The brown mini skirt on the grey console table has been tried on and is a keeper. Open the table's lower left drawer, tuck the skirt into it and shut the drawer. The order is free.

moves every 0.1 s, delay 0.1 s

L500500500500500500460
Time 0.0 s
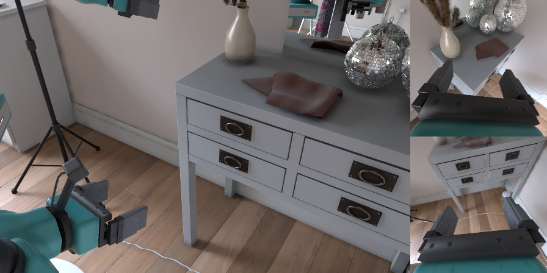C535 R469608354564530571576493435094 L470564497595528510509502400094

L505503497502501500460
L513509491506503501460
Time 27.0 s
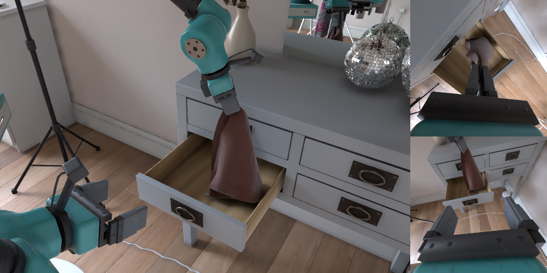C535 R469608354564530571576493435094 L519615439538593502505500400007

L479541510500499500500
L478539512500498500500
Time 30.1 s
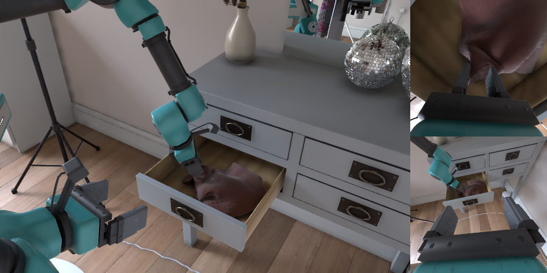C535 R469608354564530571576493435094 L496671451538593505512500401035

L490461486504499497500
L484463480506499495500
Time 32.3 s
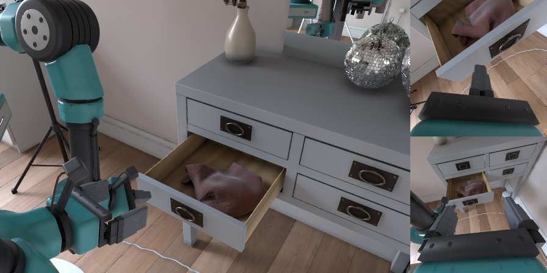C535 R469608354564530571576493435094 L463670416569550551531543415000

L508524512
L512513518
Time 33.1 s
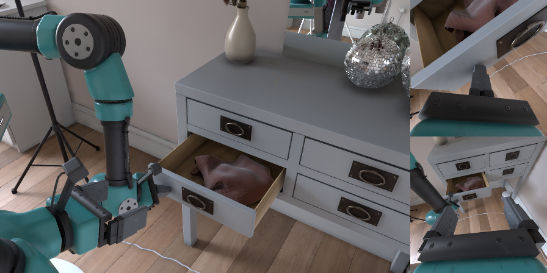C535 R469607354564530571576493435094 L476680436570550551532543415000

L529499544
L529499544
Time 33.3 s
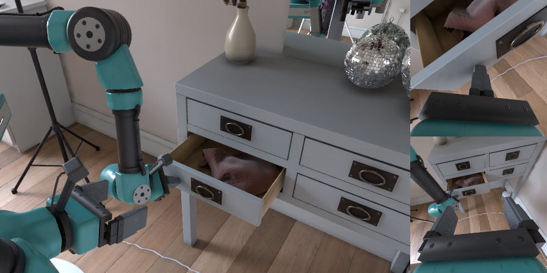C535 R469608354564530571576493435094 L482680445569550551532543415000

L529499544
L527499542
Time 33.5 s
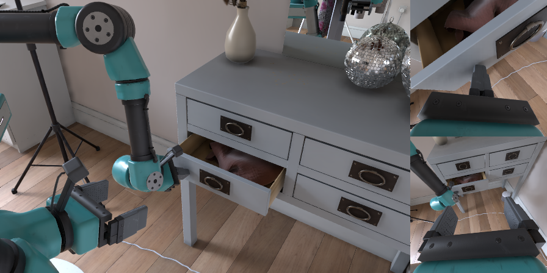C535 R469608354564530571576493435094 L487680452569550551532543415000

L524499538
L521499532
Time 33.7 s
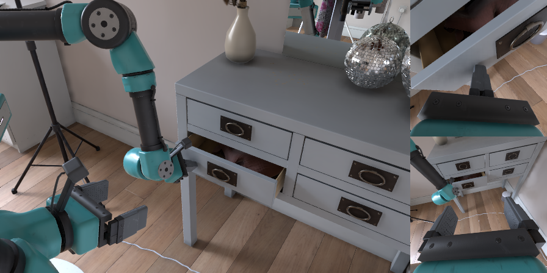C535 R469607354564530571576493435094 L495679464569550551532543415000

L517500525
L513500520
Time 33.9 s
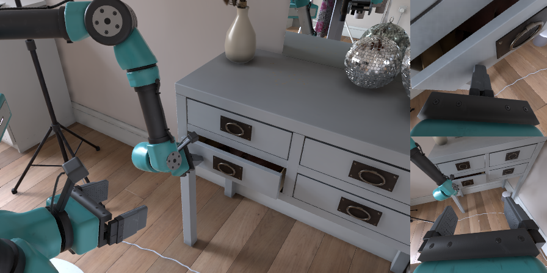C535 R469607354564530571576493435094 L499679470569550551532543415000

L509500514
L506500510
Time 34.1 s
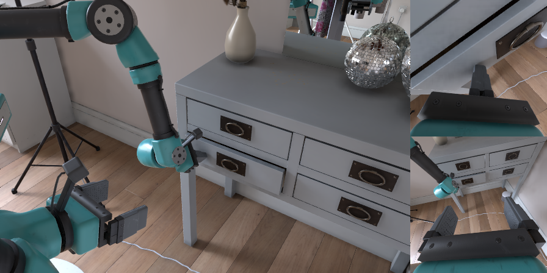C535 R469608354564530571576493435094 L501679474569550551532543415000

L504500507
L503500504
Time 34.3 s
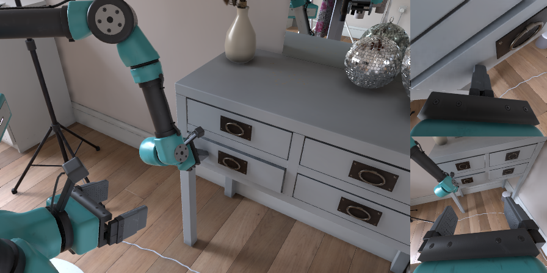C535 R469608354564530571576493435094 L502679476570550551532543415000

hold
L501500501
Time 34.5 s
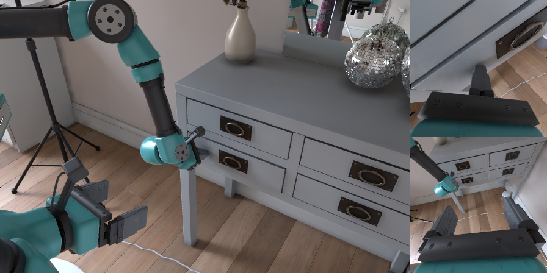C535 R469608354564530571576493435094 L503679476570550551532543415000

hold
L501500501
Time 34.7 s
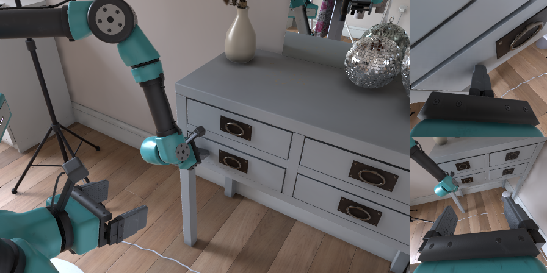C535 R469608354564530571576493435094 L503679476569550551532543415000

hold
L501500501
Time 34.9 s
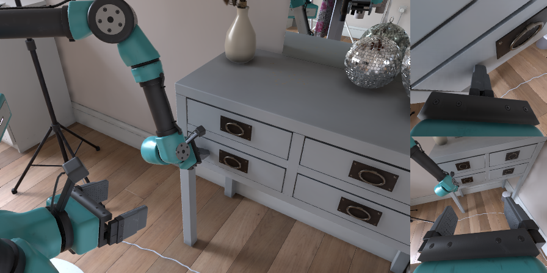C535 R469608354564530571576493435094 L503679477569550552532543415000

hold
L501500501
hold
L501500501
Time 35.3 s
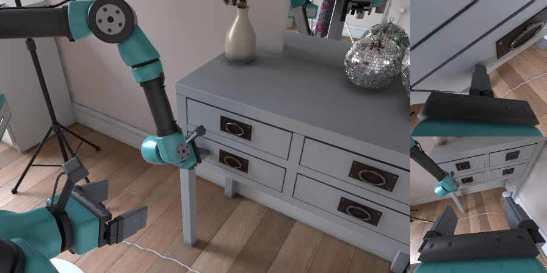C535 R469608354564530571576493435094 L503679477570550551532543415000

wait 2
L495500493
L488499483500500500540
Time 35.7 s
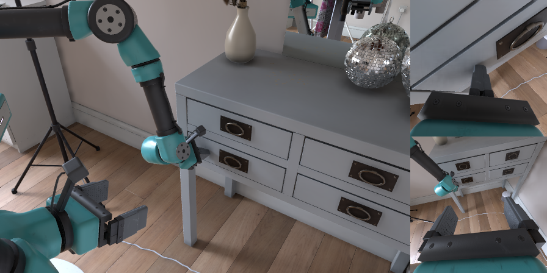C535 R469608354564530571576493435094 L503679477570550552532543415000

L478495475500500500540
L470489474500500500540
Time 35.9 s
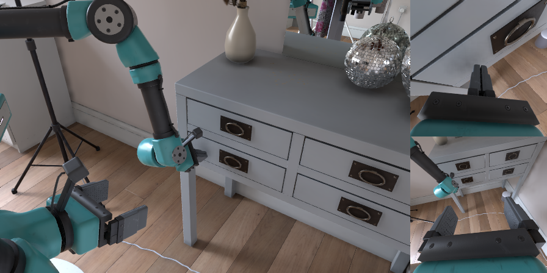C535 R469608354564530571576493435094 L500679472570550551532543415006

L465484476500500500540
L463482478500500500540
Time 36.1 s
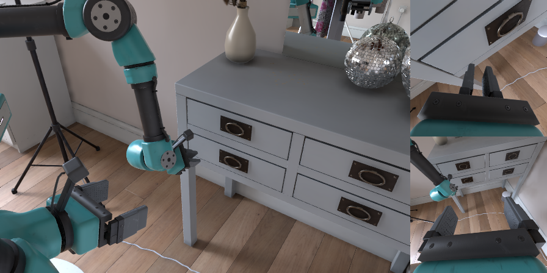C535 R469608354564530571576493435094 L493676467570550551532543415024

L465482480500500500540
L469483483501500500540
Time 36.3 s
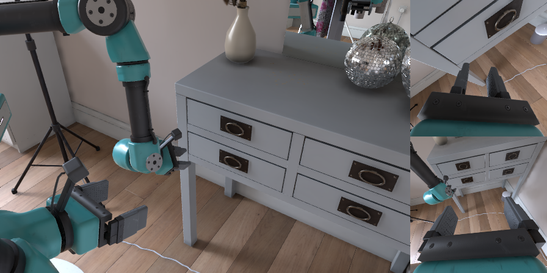C535 R469608354564530571576493435094 L486673463570550551532543415037

L476488487501500500540
L484492491500499500539
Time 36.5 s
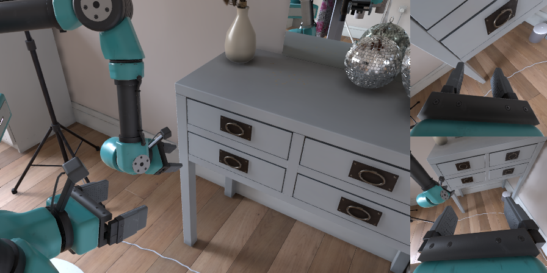C535 R469608354564530571576493435094 L478668459570550551531543416060

L492496496
L497499499
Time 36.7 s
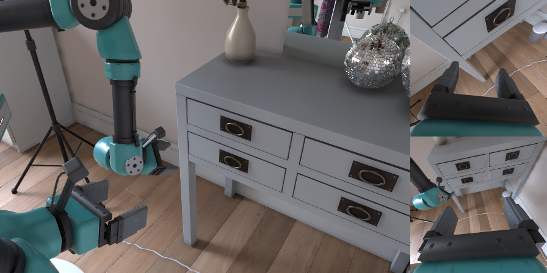C535 R469608354564530571576493435094 L475667457570550552532543416078

hold
hold
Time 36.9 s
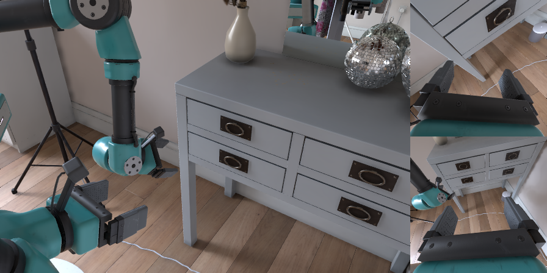C535 R469608354564530571576493435094 L475667457570550552532543416094

hold
hold
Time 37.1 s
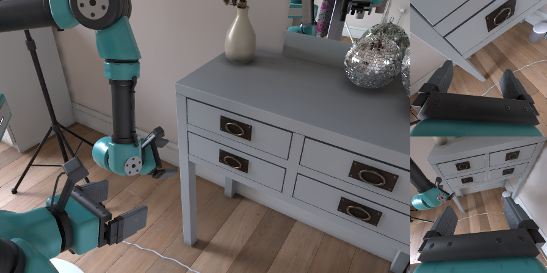C535 R469608354564530571576493435094 L475667457570550552532543416094

hold
hold
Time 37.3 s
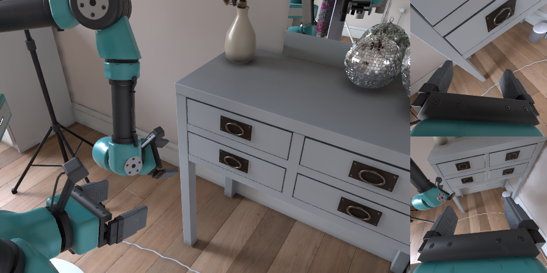C535 R469608354564530571576493435094 L475667457570550552532543416094

hold
hold
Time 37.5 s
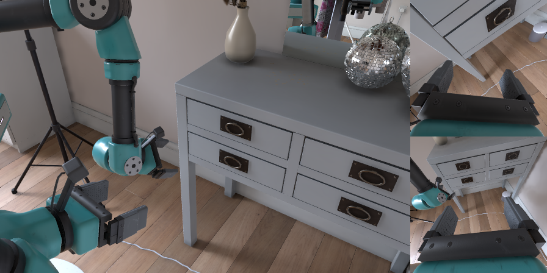C535 R469608354564530571576493435094 L475667457570550552532543416094

hold
hold
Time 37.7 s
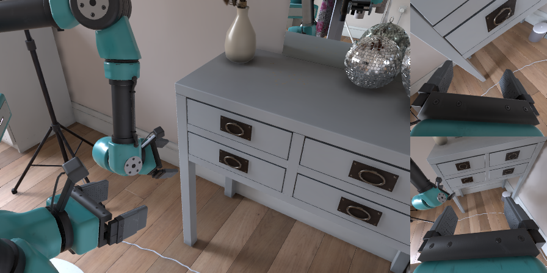C535 R469608354564530571576493435094 L475667457570550552532543416094

done
